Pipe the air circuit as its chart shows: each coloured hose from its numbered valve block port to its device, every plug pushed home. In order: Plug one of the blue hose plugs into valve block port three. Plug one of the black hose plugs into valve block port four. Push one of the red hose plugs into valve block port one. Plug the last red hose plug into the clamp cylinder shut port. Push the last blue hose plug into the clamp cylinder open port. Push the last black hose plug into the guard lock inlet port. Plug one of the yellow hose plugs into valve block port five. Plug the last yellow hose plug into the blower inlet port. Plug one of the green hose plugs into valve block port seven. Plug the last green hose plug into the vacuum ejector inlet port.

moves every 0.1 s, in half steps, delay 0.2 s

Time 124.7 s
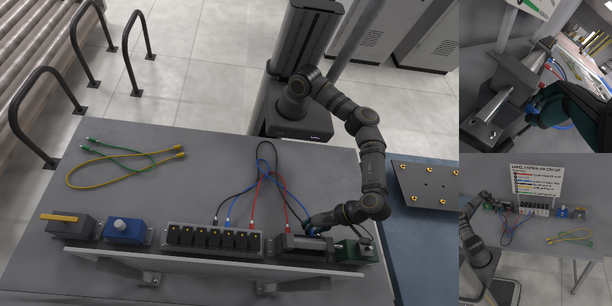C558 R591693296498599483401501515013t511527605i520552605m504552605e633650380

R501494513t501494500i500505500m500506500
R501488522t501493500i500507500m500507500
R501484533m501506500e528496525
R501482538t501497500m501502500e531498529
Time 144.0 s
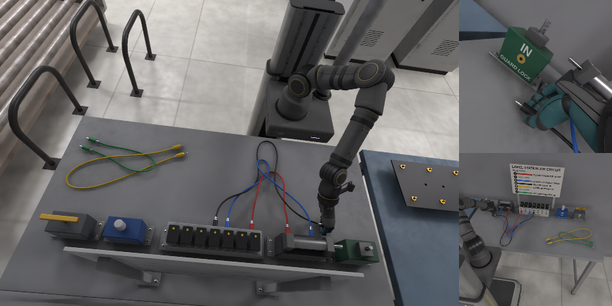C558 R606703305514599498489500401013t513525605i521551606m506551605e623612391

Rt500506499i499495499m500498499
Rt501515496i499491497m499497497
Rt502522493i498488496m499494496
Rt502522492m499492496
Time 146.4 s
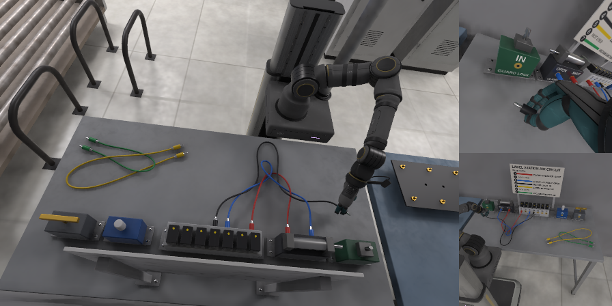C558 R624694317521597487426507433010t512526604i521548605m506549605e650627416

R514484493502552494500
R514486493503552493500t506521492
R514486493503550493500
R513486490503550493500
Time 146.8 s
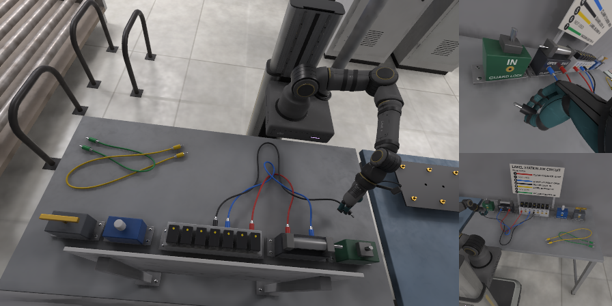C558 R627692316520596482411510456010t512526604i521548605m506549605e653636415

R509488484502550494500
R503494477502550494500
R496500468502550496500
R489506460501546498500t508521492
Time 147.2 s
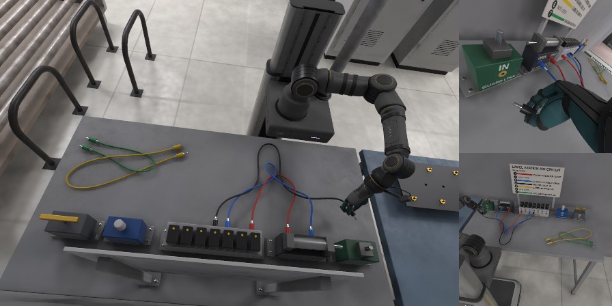C558 R629690314518596478403514482010t511526604i521548605m506549605e653640410

R486508466501536498500
R489508476501524498500
R493504486
R495502491500508500500
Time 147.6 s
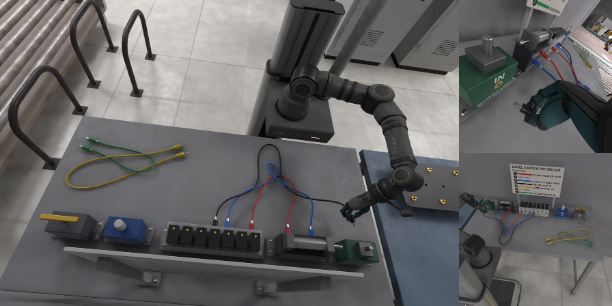C558 R627691309514596475401515503010t512526604i521548605m506549605e649643401

R496502494
R495500496500504500500
R497500497
hold
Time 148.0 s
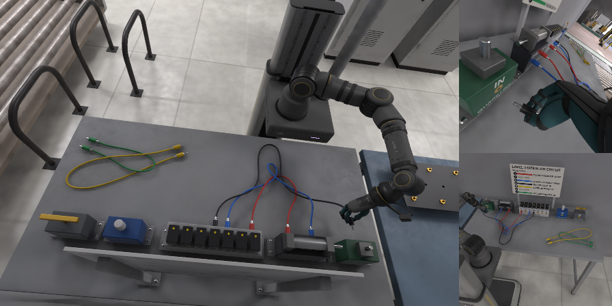C558 R627692307513596475401515506010t512526604i521548605m506549605e648644399

hold
hold
R498500495498504499500
R497500488498508499500
R497502477496514500500t508521492i497488495m498489494
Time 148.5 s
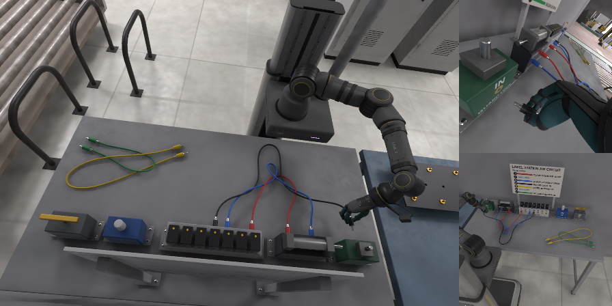C558 R627692307513596475401515507010t512526604i521548605m506549605e648644398

R495504467496518500500
R496504463496518500500
R495502465496516500500
R497500471m500491495
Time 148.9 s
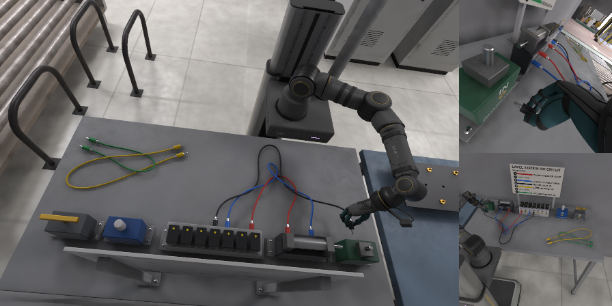C558 R626692303510595472402515514010t513526604i521549606m505549605e645645393

R497500477
R496500479
R495500481
R497498486
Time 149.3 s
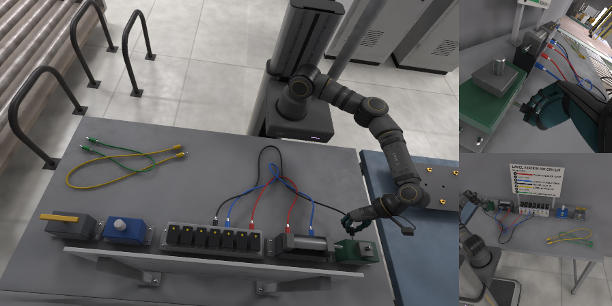C558 R626693298509595470403515518010t514526604i521549606m505549605e641646388

R498498490
hold
R498500495
hold
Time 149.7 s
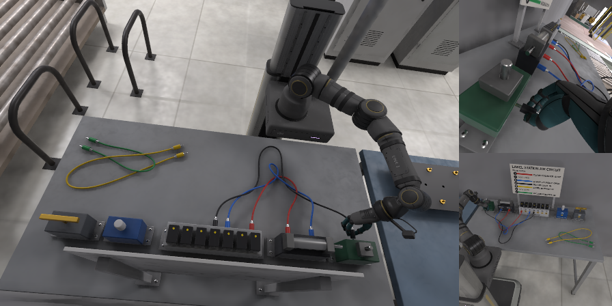C558 R626693297509595470403515518010t513527604i521549605m505549605e640646387

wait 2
Rt507524490i496485494m500489495
R498500495t508528488i496483493m499487494
Rt508528487
R497500492m499486493
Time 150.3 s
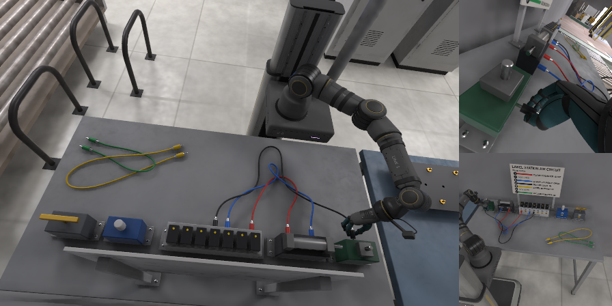C558 R626693297509595470403515518009t513527604i519549606m506549605e640647386

R498498490i496482492
R498498488
R498500484
R499502482
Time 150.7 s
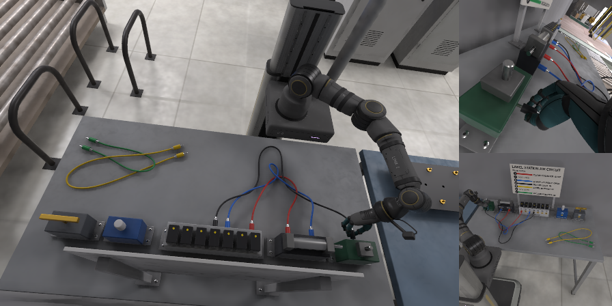C558 R626693296509595470403515518009t512528604i519549606m504549605e639647385

R501502478
R502502479
R505500483
R505498483t505526488i500482493
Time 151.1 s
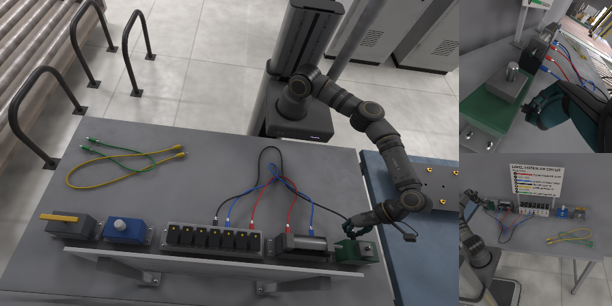C558 R626693295509595470403515519008t511529604i517550606m504549606e636647383

hold
R501498483
R499496487
R499496487i492483493
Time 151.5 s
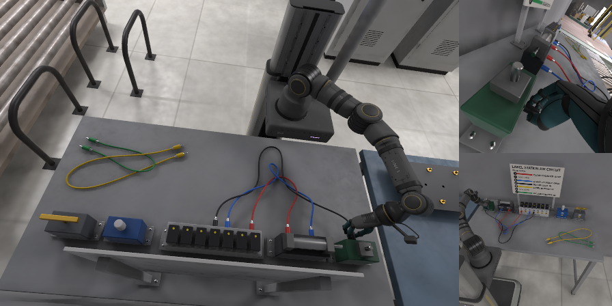C558 R626693294509595471403515520007t508531603i525550606m504550606e635648382

R500496485
hold
hold
hold
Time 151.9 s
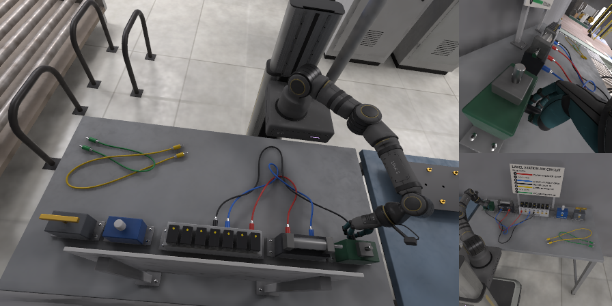C558 R626693293509595471403515520007t506531602i523550607m504551606e634648381

hold
R501498494
R499498497
R498498504
R499498508
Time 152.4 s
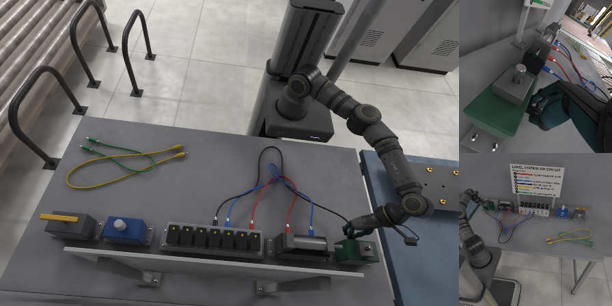C558 R626693293509595470403515519007t506531602i522550607m504551606e634648381

hold
hold
R498498504
hold
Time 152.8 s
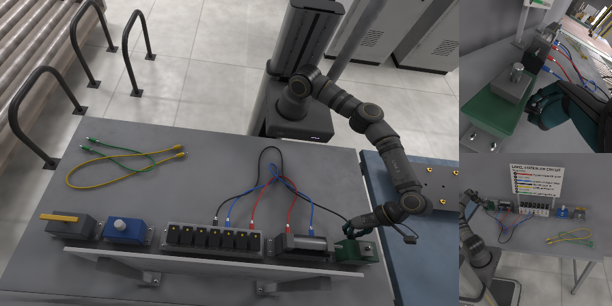C558 R626693294509595470403515519007t508531603i523550607m504550606e637647383

hold
Rt506524489
Rt504518493i495487495m500489494
Rt502506498i498496499m500496498
R499498502t500499500i500501500m500501500
Ri501501500m500501500
Rt500498500i500501500m500501500
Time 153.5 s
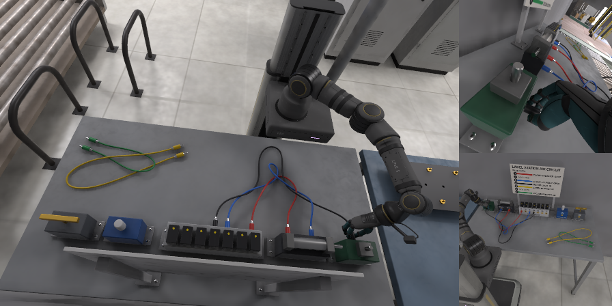C558 R626693294509595470403515519009t508530603i522551607m504551606e637647383

Rt500498500i500502500m500502500
Rt501494500i500506499m500505499
Rt503490501i498510498m500509498
Rt504493501i498507498m501507498
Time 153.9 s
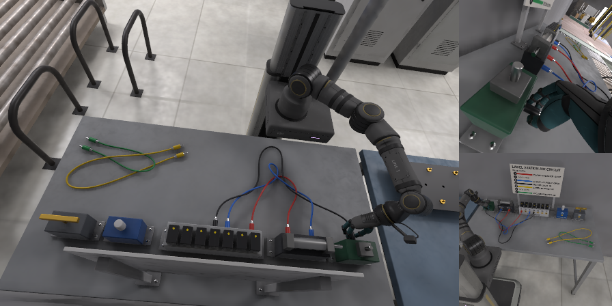C558 R626693294509595470403515519014t508527603i523554607m504554607e637647383

Rt503496501i498503499m501503499
Rt502498501m501500500
R496500498
Ri499499500
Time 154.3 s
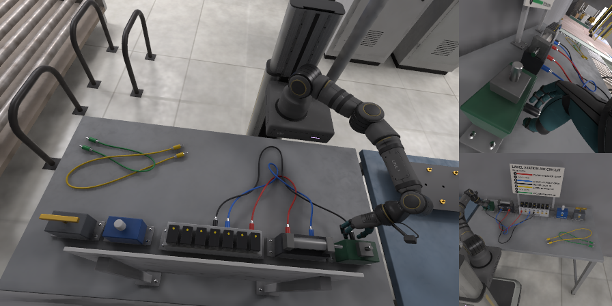C558 R626693294509595470403515519030t512519604i521561605m505561605e637647383

R497498501
R498496506
R500492515e518504514
R501488524e527500529
R501484533
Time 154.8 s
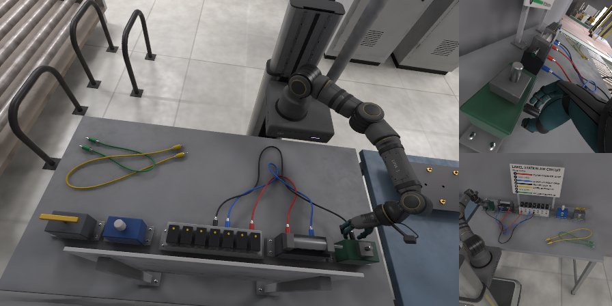C558 R626693294509595470403515518030t512518605i520560605m505560605e637647384

R501482538
R499486532
R499490522
R499494513
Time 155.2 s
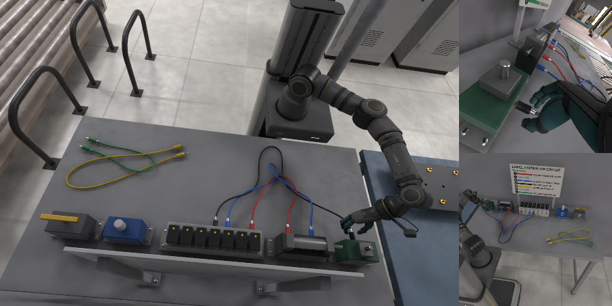C558 R627691299509595470403515518030t512518605i520560605m505560605e643646390

R499496508
R498496506
hold
R498498504
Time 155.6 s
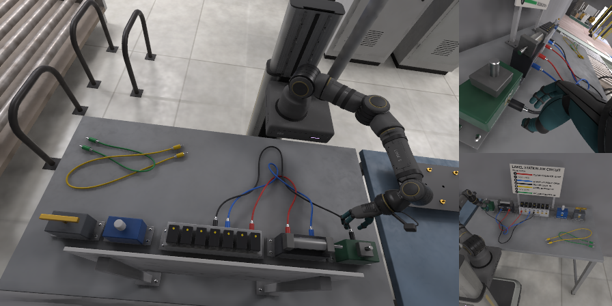C558 R627690301509595470403515518030t512518605i520560605m505560605e644645392

hold
hold
hold
hold
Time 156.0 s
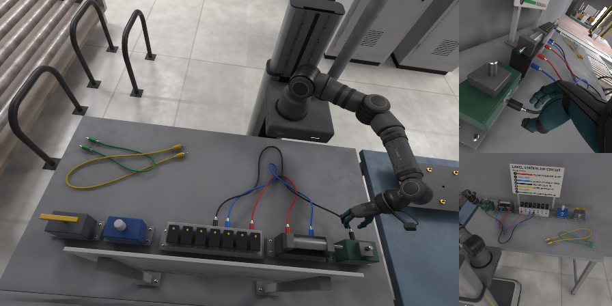C558 R627690302509595470403515518030t512518605i520560605m505560605e644645392

R497500497500498500500t501504500i500496500m500496500
R495502491503496499500t501508498i500498500m500497499
R494506482504492500500t500502500i500500501m500499500
R493510475507488499500t500503499i500499500m500499500
R494512469507484499500t501511498i499495499m500495499
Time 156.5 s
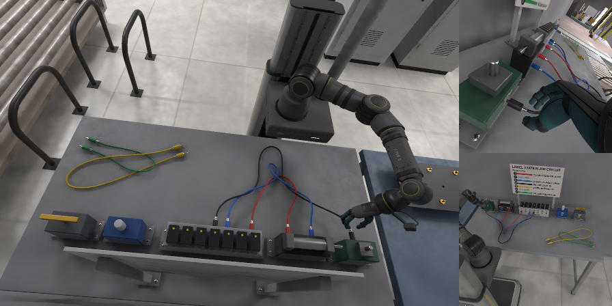C558 R627690301510595471403515517022t513523604i520558605m505558605e643645391

R494512469507484499500t500501500i500498500m500499500
R496510474507486499500t501507498i500496499m500497499
R495508481505490498500t499493502i501501501m500502501
R497504488503494499500
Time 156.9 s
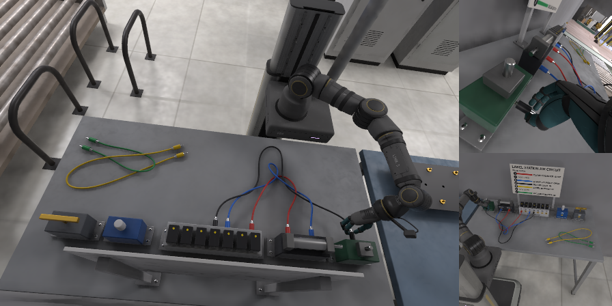C558 R626692296512596476402515510015t513528603i520555605m505555604e639646386

R496502494t500493502
Rt500497500i500501500
Rt500499500
hold
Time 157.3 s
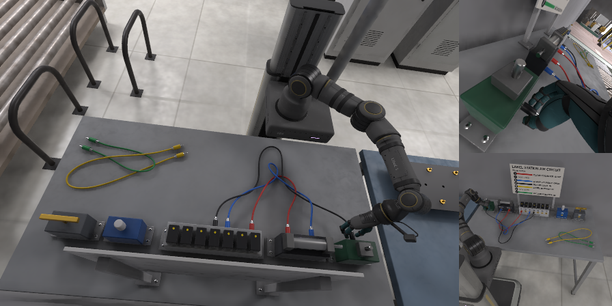C558 R626693295513597478401515507023t513521605i520557605m505557605e638646384

hold
Rt500504500i500497500m500497500
Rt500506500i500494500m500495500
Rt500506500m500495500
Rt500506500i500494500m500495500
Ri500499500m500499500
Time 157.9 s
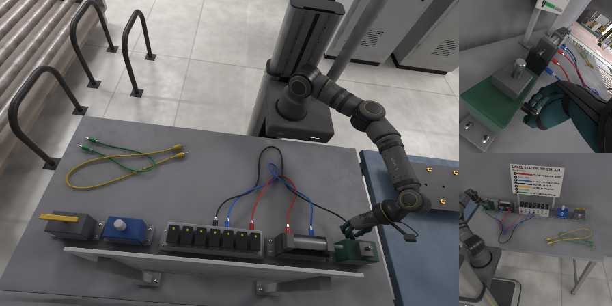C558 R626693295513597477401515507014t513526605i520553606m506553605e638646384

Rt501511496i499494498m500495498
Rt502522491i497489496m499490495
Rt504529485i497484493m499486492
Rt504527487m499486493
Rt504528486i497484493m499485493
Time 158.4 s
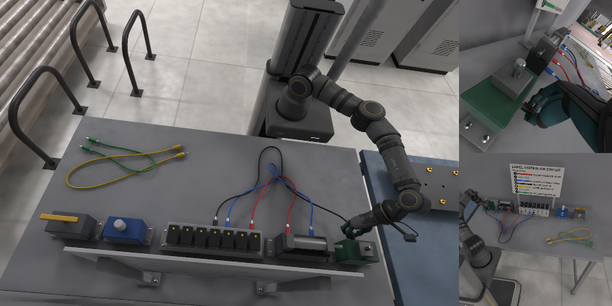C558 R626693295513597477401515507010t512529604i520551606m505552605e638646384

R498498499t504528487
R499498497i497484494
R498498495
R499500493
R501500487
R503500484
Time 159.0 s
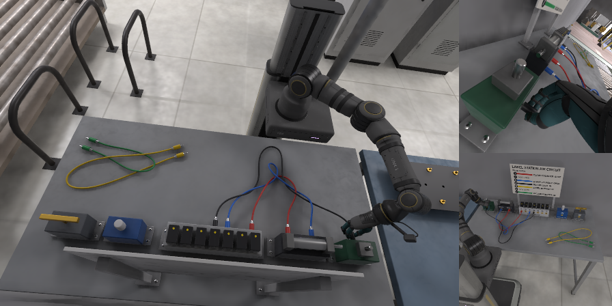C558 R626693295513597478401515507009t512529604i521551606m506551605e637646384

R505500483
R508500482
R510500482
R506500485
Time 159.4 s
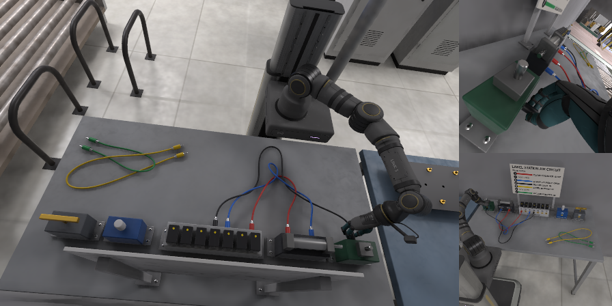C558 R626693294513597478401515508009t511529604i521551606m506551605e635647382

R503500488
R500500489
R499500487
hold
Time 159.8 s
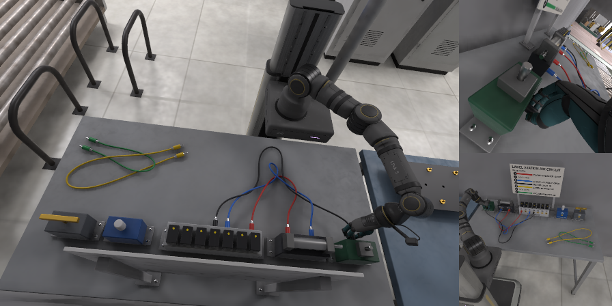C558 R626693293513597478401515508009t511530604i521552606m506552605e634647381

R502500486
R502500486
hold
hold
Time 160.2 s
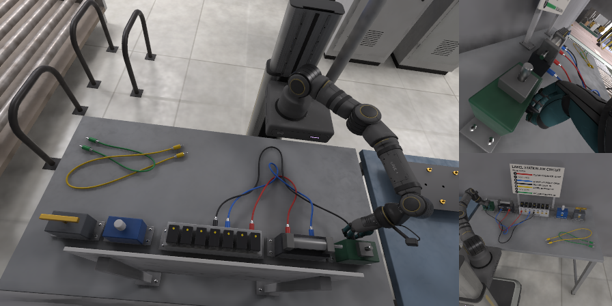C558 R626693293513597478401515508009t510530604i521552606m506552605e633647380

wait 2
R501500494
R500500500
R500500504
R499498506500498500500
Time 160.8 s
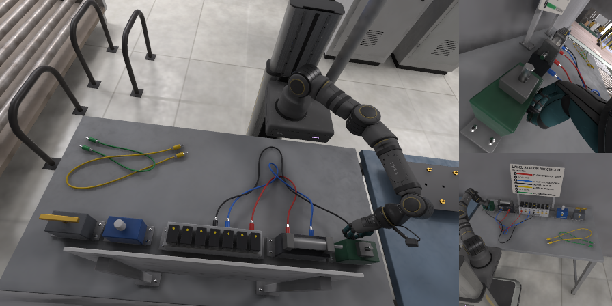C558 R626693293513597478401515508009t509530604i521552606m506552605e634647381

R499498506
Rt505528486m498486493
R498498504
hold
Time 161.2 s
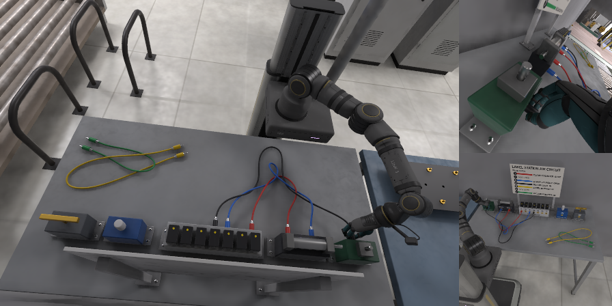C558 R626693293513597478401515508009t511530604i521551606m506551605e635647382

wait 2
Rt502515495i498492497m501493497
R499498502t500499500i500499500m501500500
Ri500501500m500501500
Rt500499500i500501500m499501500
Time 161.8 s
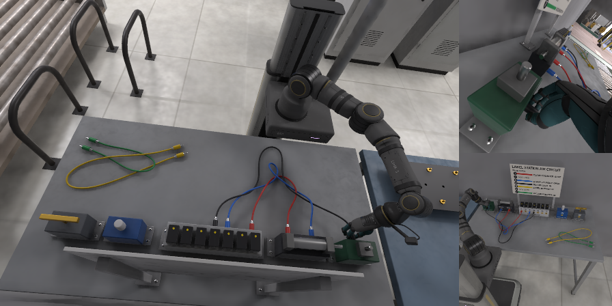C558 R626693293513597478401515507010t511529604i521552606m505552606e636646382

Rt500499500i500502500m499502500
Rt500498500i500502500
Rt500491500i500507499m500508499
Rt501491500i499506499m501507499
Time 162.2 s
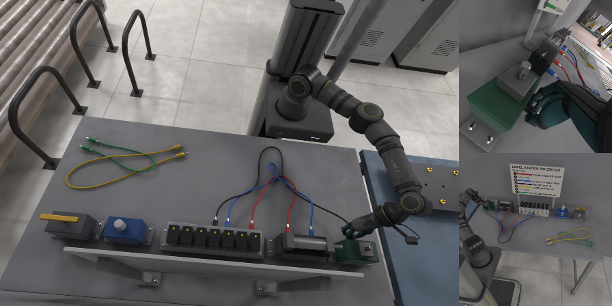C558 R626693294513597478401515507015t511527604i522555606m504555606e635646382

Rm501504499
Ri499501500
Rt501499500i499500500
hold
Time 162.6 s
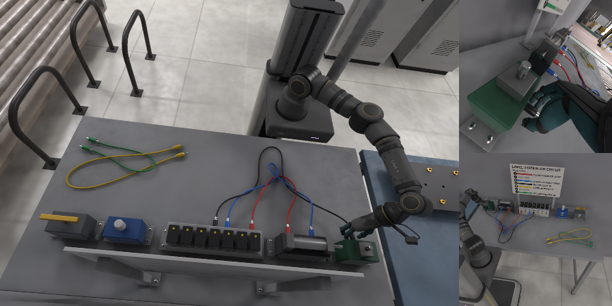C558 R626693294513597478401515507030t512518604i520561605m505561605e635646382

hold
R496500498
hold
R497498501
R498494510
R499490522
R502486531
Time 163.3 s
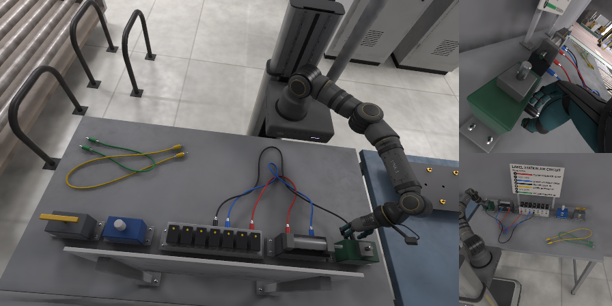C558 R626693294513597478401515507030t513518604i520561605m505561605e636646383

R502484540
R501484538e535494541
R499488528
R499492517
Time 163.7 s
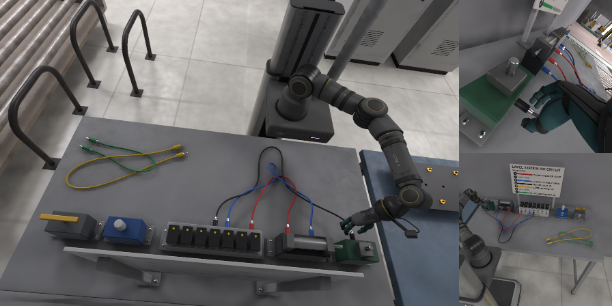C558 R627691299513597478401515507030t513518604i520561605m505561605e641644389

R498494510
hold
R498496504
R498498504
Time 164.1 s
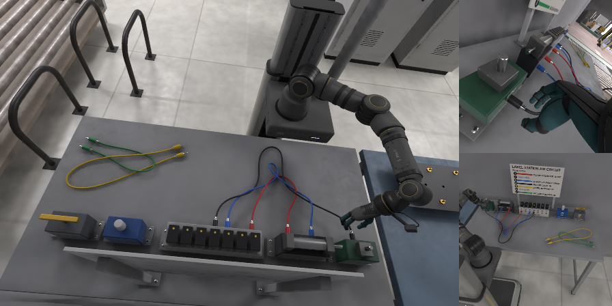C558 R627690301513597478401515507030t513518604i520561605m505561605e643644391

hold
hold
hold
R497494501
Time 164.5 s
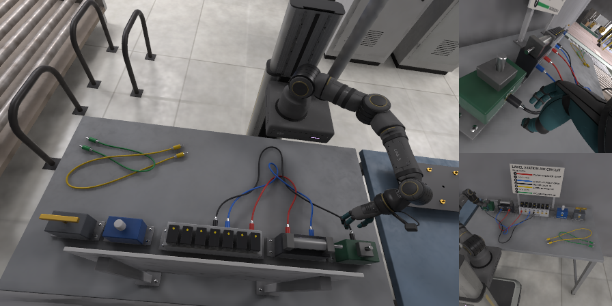C558 R627690302513597478401515507030t513518604i520561605m505561605e643644391

R497486503
R496474509
R496462515
R499456528
R503456538
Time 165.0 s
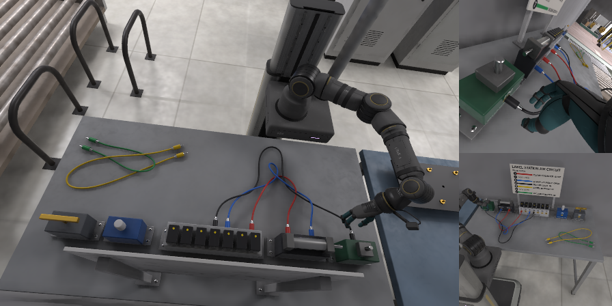C558 R626686303513597478401515507030t513518604i520561605m505561605e644642392

R502464540
R502474536
R501484524
R501492513
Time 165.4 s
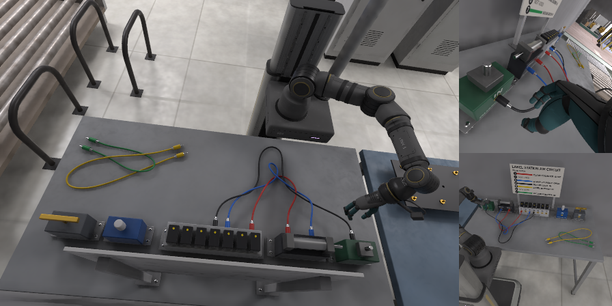C558 R627681308513597478401515507030t513518604i520561605m505561605e647639398

hold
hold
hold
B500499500
B500491500
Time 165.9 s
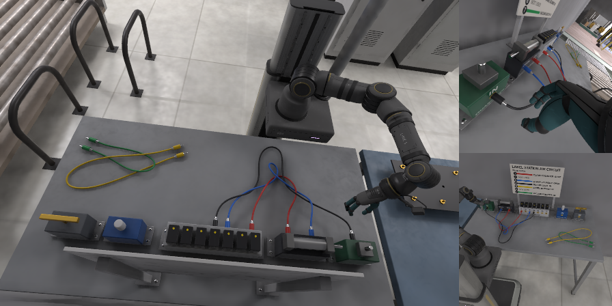C558 R627680310513597478401515507030t513518604i520561605m505561605e648638399

B500477500
B500462501
B500451501
B500446501
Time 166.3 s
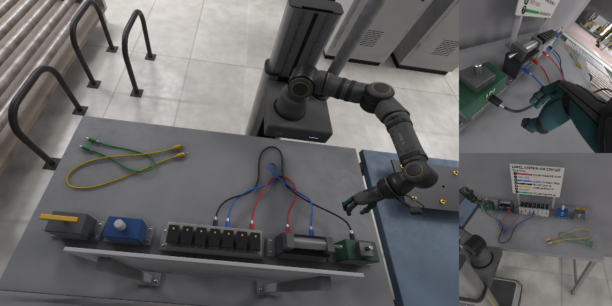C558 R621680311513597478401514507030t513518604i520561605m505561605e639638400

B500447501
B500453500
B500465500
B500481500
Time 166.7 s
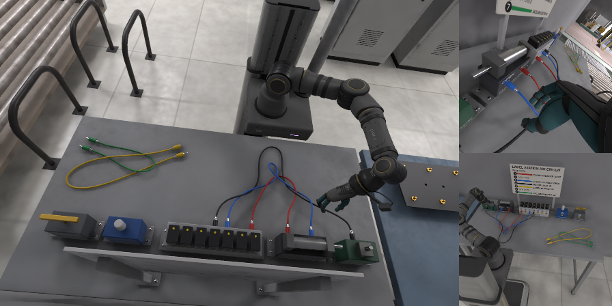C558 R599680312513597478401515507030t513518604i520561605m505561605e617638402

hold
hold
hold
hold
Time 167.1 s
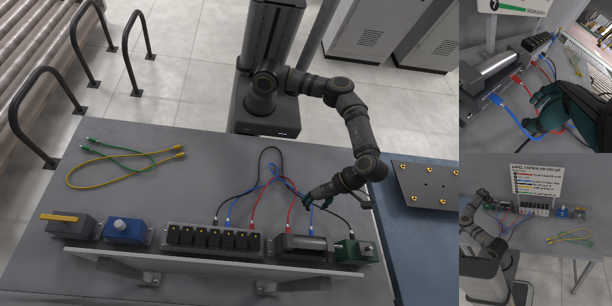C558 R592680313513597478401515507030t513518604i520561605m505561605e612638402

hold
hold
R488498503500496500500
R475498509500488500500
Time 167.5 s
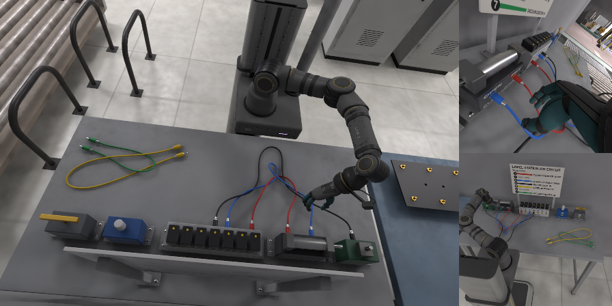C558 R592680313513597478401515507030t513518604i520561605m505561605e612638402

R448496519502478501500
R426496529501466503500
R407496539501458503500
R397496543500452504500e505456548
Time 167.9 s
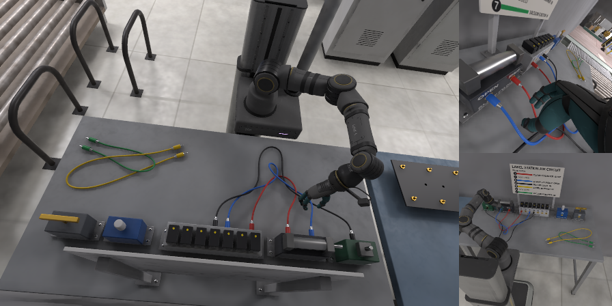C558 R586679315515597480401515497030t513518604i520561605m505561605e613636406

R392496545502450505500
R389496546501450507500
R388496548502450505500
R386498547500450504500
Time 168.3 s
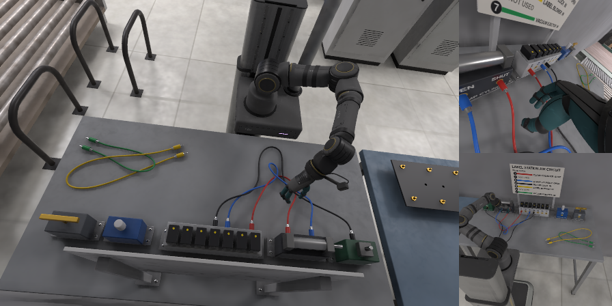C558 R570679322518597484405513472030t513518604i520561605m505561605e613627413

R386498547500450504500
R389500546499450506500
R389500546499450506500e405400509
R389500546499448506500e382398510
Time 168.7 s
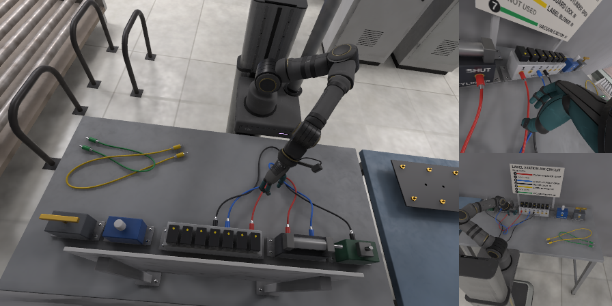C558 R553678329519598489416511447030t513518604i520561605m505561605e604613415

R388502548499448506500
R388502548499448506500
R390502549498450506500
R392502545498450504500
